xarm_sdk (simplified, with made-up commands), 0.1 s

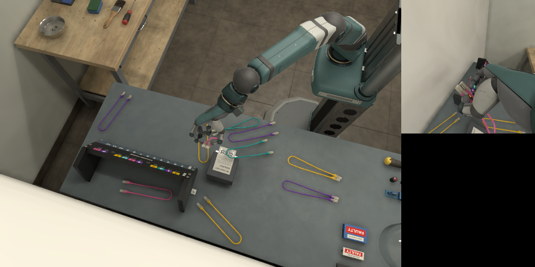R 477 662 1261, -21 65 -73, 98 14 -15, 11, tips 18 28 107, 18 65 107, 6 45 63. Base. Camera 366 940 2090, 16 -34 -93, -95 -30 -5
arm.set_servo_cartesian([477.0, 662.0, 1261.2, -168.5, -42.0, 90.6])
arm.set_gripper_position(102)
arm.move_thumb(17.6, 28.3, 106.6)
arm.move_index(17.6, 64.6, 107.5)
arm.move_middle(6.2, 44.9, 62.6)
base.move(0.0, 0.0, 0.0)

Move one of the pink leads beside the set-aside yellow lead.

arm.set_servo_cartesian([477.0, 661.9, 1261.3, -168.6, -42.0, 90.6])
arm.set_gripper_position(0)
arm.move_thumb(17.6, 33.2, 103.7)
arm.move_index(18.8, 58.5, 104.9)
arm.move_middle(6.2, 44.9, 62.5)
base.move(-9.5, 0.0, -0.1)
